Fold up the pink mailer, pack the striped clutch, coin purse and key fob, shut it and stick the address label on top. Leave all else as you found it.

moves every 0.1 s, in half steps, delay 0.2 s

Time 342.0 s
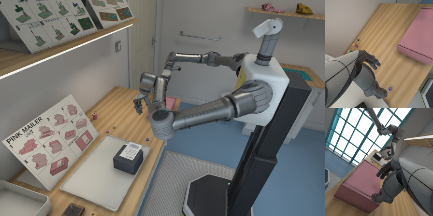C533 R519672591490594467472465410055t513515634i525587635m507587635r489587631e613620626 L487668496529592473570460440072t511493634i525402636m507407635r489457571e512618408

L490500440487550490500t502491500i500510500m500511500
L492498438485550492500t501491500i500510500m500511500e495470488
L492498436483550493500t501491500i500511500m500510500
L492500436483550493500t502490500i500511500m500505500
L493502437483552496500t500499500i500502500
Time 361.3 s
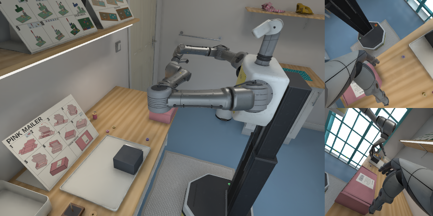C533 R530656593488594468467466412104t509490633i525612635m507612635r489613631e628608631 L508657511433572518430431519104t509510633i526388635m507387635r489457571e507599426

hold
hold
hold
hold
hold
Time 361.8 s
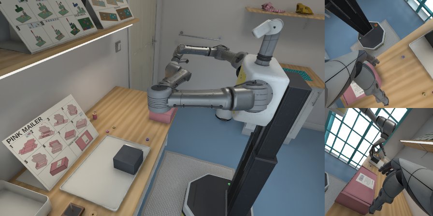C533 R530656593488594468467466412104t509490633i525612635m507612635r489613631e628608631 L508657511433572518430431519104t509510633i526388635m507387635r489457571e507599426

done
